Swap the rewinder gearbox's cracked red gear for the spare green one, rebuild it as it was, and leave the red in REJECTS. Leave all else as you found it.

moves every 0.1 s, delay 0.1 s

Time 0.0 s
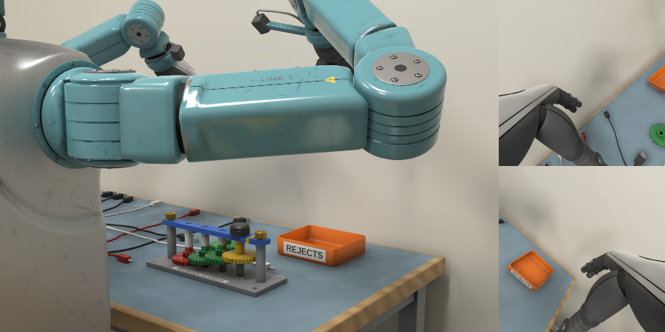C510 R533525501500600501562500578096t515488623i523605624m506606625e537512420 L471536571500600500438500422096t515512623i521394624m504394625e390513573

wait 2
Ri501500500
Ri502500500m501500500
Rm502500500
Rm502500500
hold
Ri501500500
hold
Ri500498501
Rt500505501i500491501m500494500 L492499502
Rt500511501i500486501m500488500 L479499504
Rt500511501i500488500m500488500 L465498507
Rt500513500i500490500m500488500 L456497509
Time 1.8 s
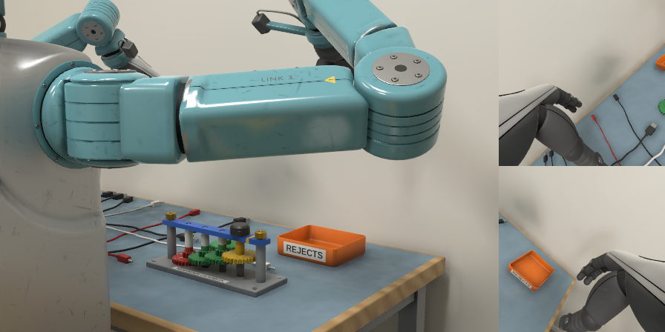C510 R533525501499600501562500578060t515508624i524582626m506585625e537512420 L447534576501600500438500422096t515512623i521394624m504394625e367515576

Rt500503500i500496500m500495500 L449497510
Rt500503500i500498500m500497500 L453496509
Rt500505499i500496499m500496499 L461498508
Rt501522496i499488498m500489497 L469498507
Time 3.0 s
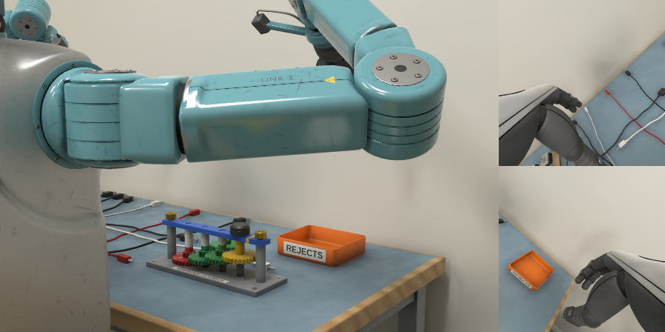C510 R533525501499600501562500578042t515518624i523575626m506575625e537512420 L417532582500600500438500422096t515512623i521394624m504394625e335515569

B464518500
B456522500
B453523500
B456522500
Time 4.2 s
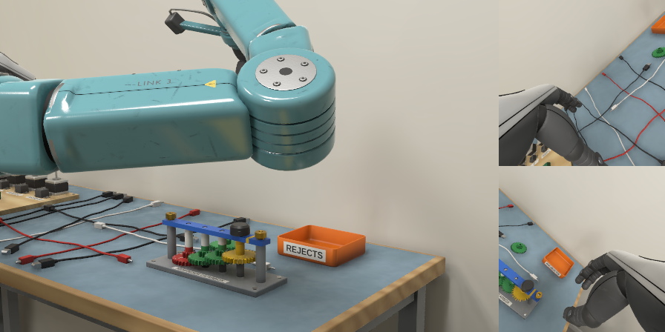C510 R503525487500600501562500578042t515518624i523575626m506575625e507512407 L387532569500600500438500422096t515512623i521394624m504394625e305515555

hold
hold
hold
R499500501
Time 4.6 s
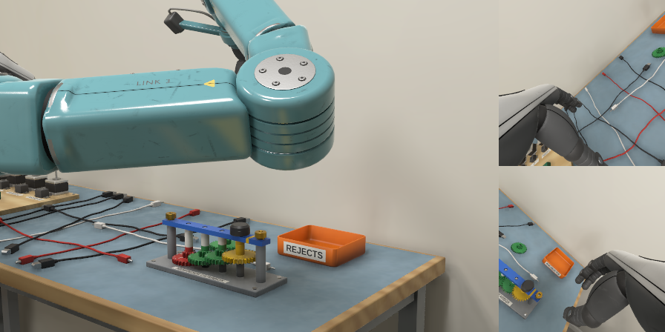C510 R503525487500600501562500578042t515518624i523575626m506575625e507512407 L387532569500600500438500422096t515512623i521394624m504394625e305515555

R497502503501500503500
R492504506502500506500
R486506511504501510500e500500502
R480508515505502515500e500498502
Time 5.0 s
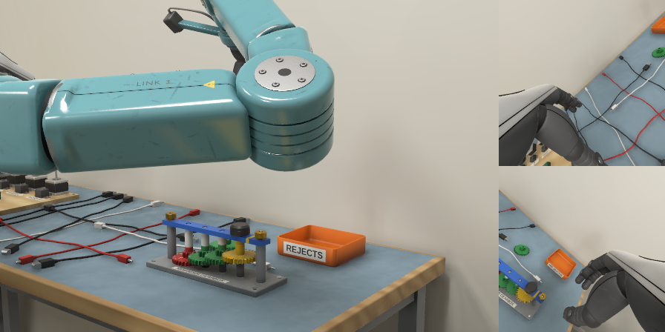C510 R501526489495600502562501578042t515518624i523575626m506575625e507513407 L387532569500600500438500422096t515512623i521394624m504394625e305515555

R475508518506503520500e500499502
R470508520506504525500e500500504
R465508522506506529500e500500505
R461505523506509534500e500502506
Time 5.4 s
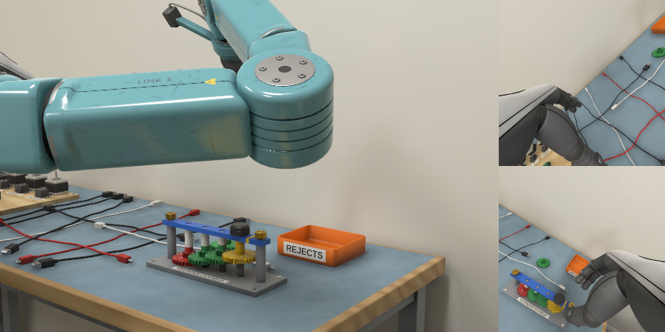C510 R490529496469594510564513576042t515518624i523575626m506575625e507513409 L387532569500600500438500422096t515512623i521394624m504394625e305515555

R459501524504512540500e500501506
R459497525502515545500e500502506
R462492527499518549500e500501507
R467488528495522553500e500502507
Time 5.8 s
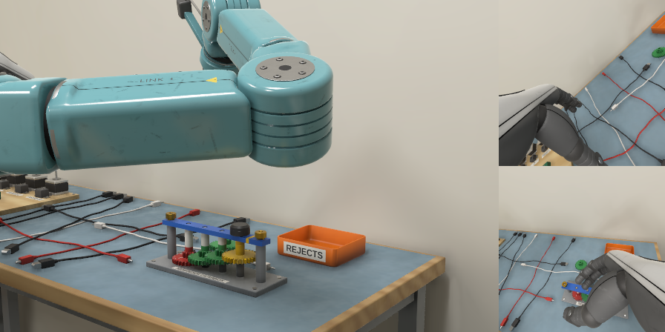C510 R472528507426563524560544567042t515518624i523575626m506575625e507513411 L387532569500600500438500422096t515512623i521394624m504394625e305515555

R476484530492525557500e500502507
R487483533488528561500e500502507
R500484535484530564500e500503507
R511486536481531567500e499502509
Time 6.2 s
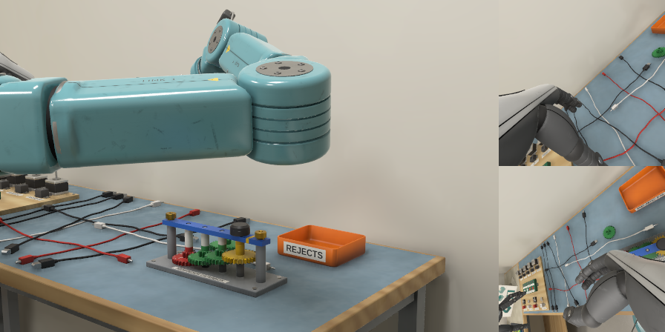C510 R461520521414498551524587544042t515518624i523575626m506575625e507514415 L387533569500600500438500422096t515512623i521394624m504394625e305515555

R520489535480532569500e499501509
R524492531480531570500e499499508
R524496525481529569500e500498505
R523498518482527567500
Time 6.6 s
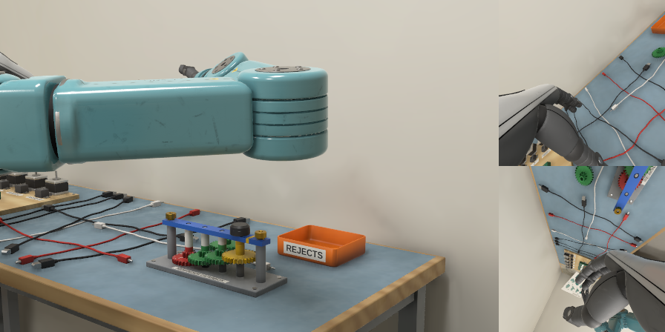C510 R470513537473457586447581525042t515518624i523575626m506575625e507514418 L387532569500600500438500422096t515512623i521394624m504394625e305515555

R523501511482526564500
R523503505483526562500
R523504500484526561500
R521506495485526559500e499485500
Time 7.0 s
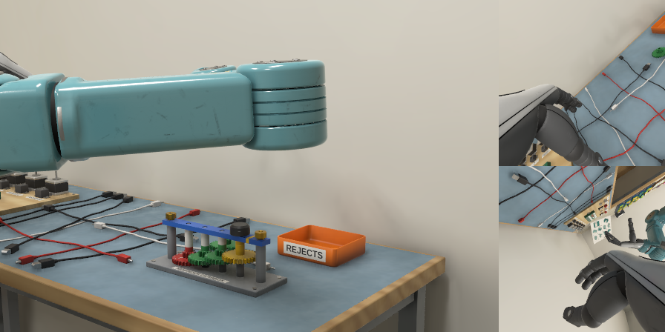C510 R483515542540488591410516541042t515518624i523575626m506575625e507512420 L387532569500600500438500422096t515512623i521394624m504394625e305515555

R519507490486526556500
R515510485486527553500e498485500
R513515481486528549500e498485499
R512520478486529545500e498486499
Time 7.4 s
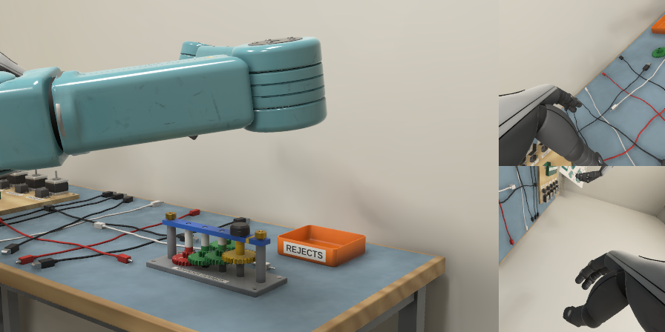C510 R491520537557547567443463574042t515518624i523575626m506575625e506506420 L387532569500600500438500422096t515512623i521394624m504394625e305515555

R511524474486530541500e498489499
R510523472487530536500e499490496
R508521470487529531500e499490496
R505519471488527527500e499492498
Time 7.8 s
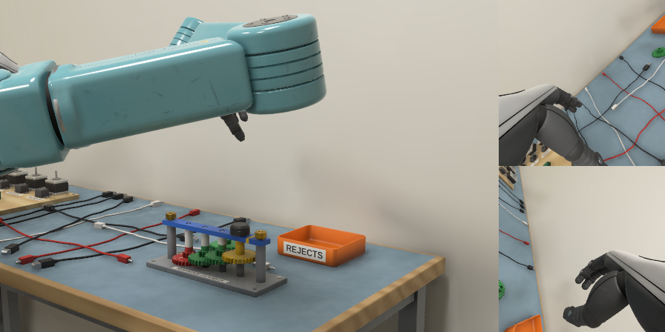C510 R495531525537587534504462593042t515518624i523575626m506575625e505501419 L387532569500600500438500422096t515512623i521394624m504394625e305515555

R503517472489525523500e498492498 Le499500500
R501513475490522518500e498493499
R500509478491518514500e499495498
R499507482493515511500e499495498
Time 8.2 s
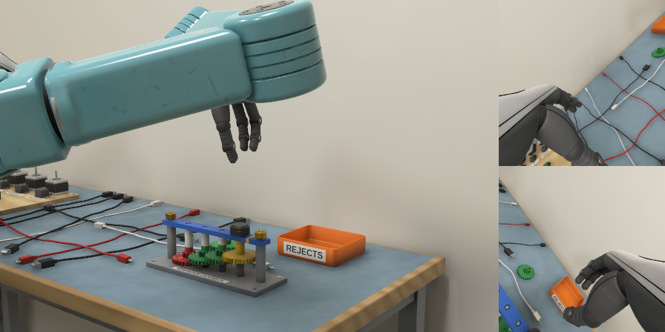C510 R495539512512599510547486587042t515518624i523575626m506575625e505498418 L387532569500600500438500422096t515512623i521394624m504394625e305515555

R499505487494511508500
R498503491496507505500
hold
R500500499
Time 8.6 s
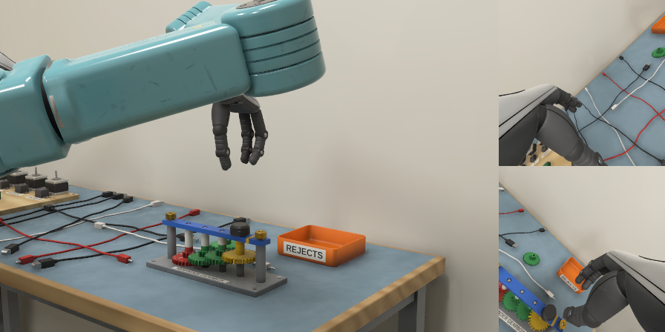C510 R494541506500600500562499579042t515518624i523575626m506575625e504497418 L387532569500600500438500422096t515512623i521394624m504394625e305515555

hold
R500500500500500500500
hold
R500501501 L500501500
R500506501e505526506 L501506501e506515504
R500514501e510554511 L501514501e511531507
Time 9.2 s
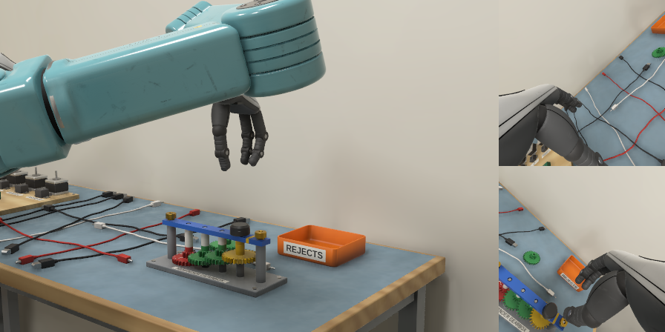C510 R494541506500600500562500578042t515518624i523575626m506575625e504497417 L387533569500600500438500422096t515512623i521394624m504394625e305515555

R502522501e510568514 L501521501e513539509
R502519501e506563515 L500518501e512536508
R500511499e502552516 L499511499e512528506
R499502498e499534512 Le509516503
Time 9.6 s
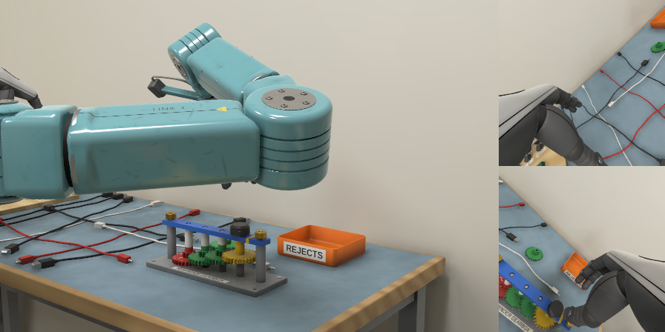C510 R494549506500600500562500578042t515518624i523575626m506575625e508521423 L387540569500600500438500422096t515512623i521394624m504394625e310529558

Re498516507 L499500499
hold
hold
hold
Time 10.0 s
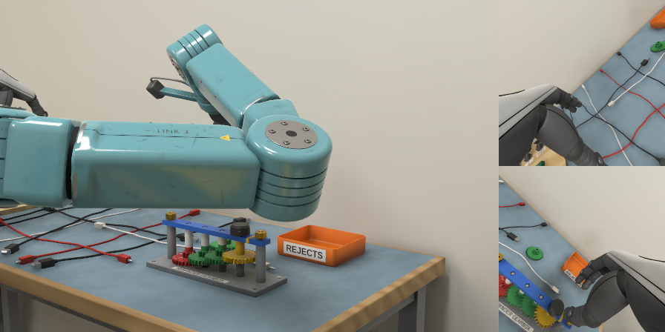C510 R494549506500600500562500578042t515518624i523575626m506575625e508530426 L387540569500600500438500422096t515512623i521394624m504394625e312533559

R500506500
R500511500
R500515500
R500516500
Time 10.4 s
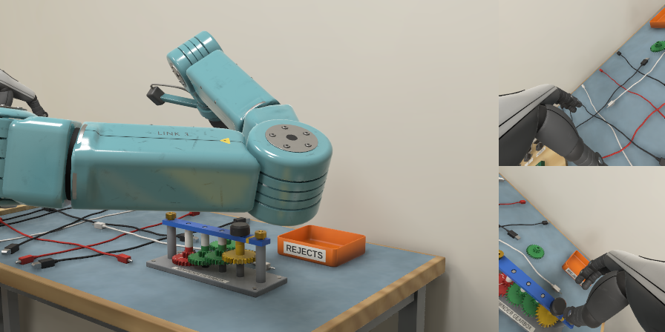C510 R494552506500600500562500578042t515518624i523575626m506575625e508531425 L387541569500600500438500422096t515512623i521394624m504394625e312533559

R500513500
R500509500
hold
hold
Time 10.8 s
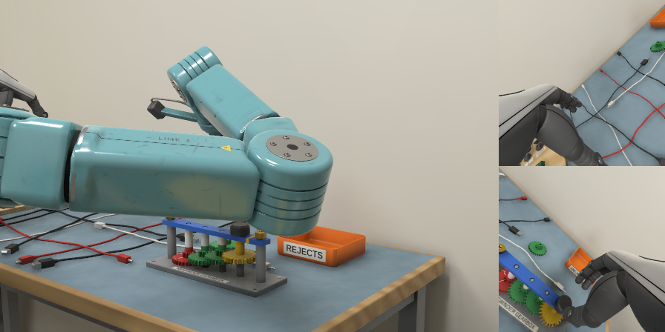C510 R494557506500600500562500578042t515518624i523575626m506575625e508534424 L387541569500600500438500422096t515512623i521394624m504394625e312533559

hold
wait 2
R502507499500501500500
R502515498t500504500i500496500m500497500
R502521497t500506500i500494500m500495500
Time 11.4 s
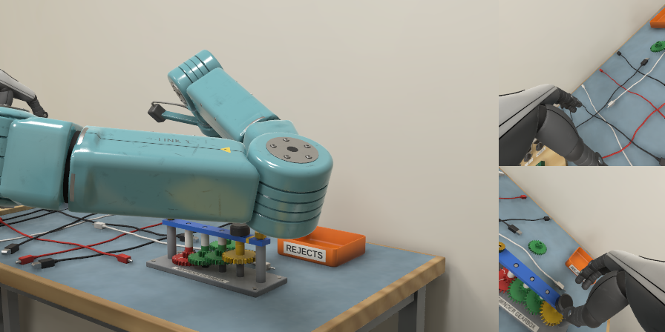C510 R495559506500600500563500578042t515518624i523575626m506575625e508535424 L387541569500600500438500422096t515512623i521394624m504394625e312533559

R501523498i500494500
R500519499t500505500i500494500m500495500
R500512500t500504500i500494500m500495500
R500506500t500504500i500494500m500495500
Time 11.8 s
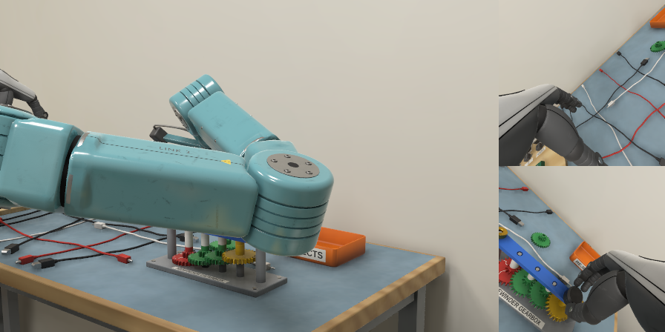C510 R495567505500600500563500578029t515525625i523568626m506569625e507539421 L387541569500600500438500422096t515512623i521394624m504394625e312533559

Rt500499500i500499499m500495500
Rt500509498i500494498m500497499
Rt502526491i498486495m500490495
Rt504540482i497479492m499483491
Rt505542480i497477492m499481491
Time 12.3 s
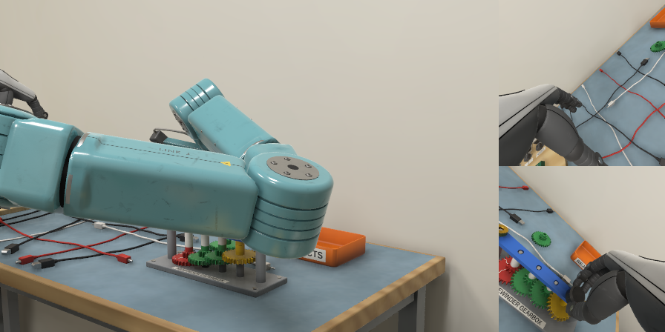C510 R495568505500600500563500578024t516527624i524566625m506566625e507539421 L387541569500600500438500422096t515512623i521394624m504394625e312533559

hold
Ri496477491m500481491
hold
hold
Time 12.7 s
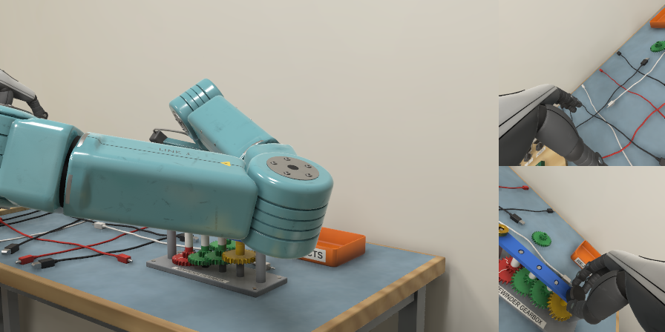C510 R495568505500600500563500578022t516528624i526565625m505566625e507539421 L387541569500600500438500422096t515512623i521394624m504394625e312533559

hold
R500495500
R500489500
R501484500
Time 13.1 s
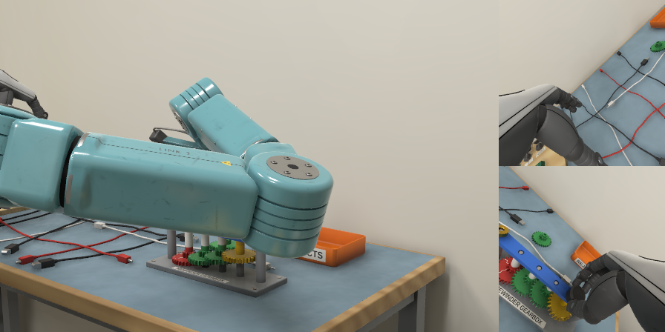C510 R495567505500600499563501578022t516528624i525565625m505566625e507539421 L387541569500600500438500422096t515512623i521394624m504394625e312533559

R501478500
R499482499500500500500
R502485500
R511490499
